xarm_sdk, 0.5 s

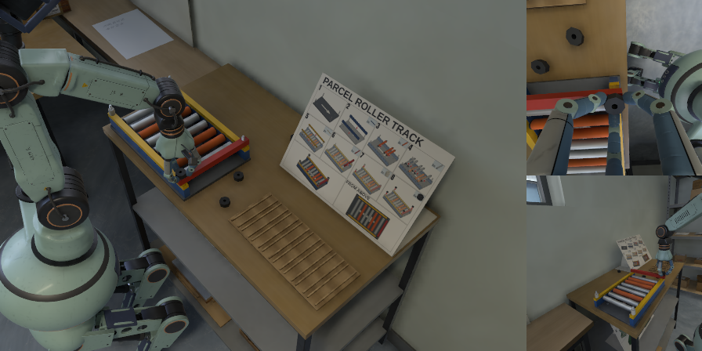R 270 -12 98, 0 -1 -100, -95 32 0, 26, tips 0 -21 148, 19 11 147, -17 10 147. Base. Camera 83 -930 1108, 28 60 -75, 90 -43 0
arm.set_servo_cartesian([270.4, -11.8, 97.5, -179.9, -0.3, -108.7])
arm.set_gripper_position(157)
arm.move_thumb(0.0, -21.2, 147.7)
arm.move_index(19.3, 11.2, 147.1)
arm.move_middle(-17.2, 9.9, 147.2)
base.move(0.0, 0.0, 0.0)

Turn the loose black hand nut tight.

arm.set_servo_cartesian([273.1, -12.4, 98.1, -179.9, -0.3, -171.5])
arm.set_gripper_position(48)
arm.move_thumb(0.0, -7.2, 139.0)
arm.move_index(0.5, 0.7, 136.1)
arm.move_middle(-2.0, 0.3, 137.3)
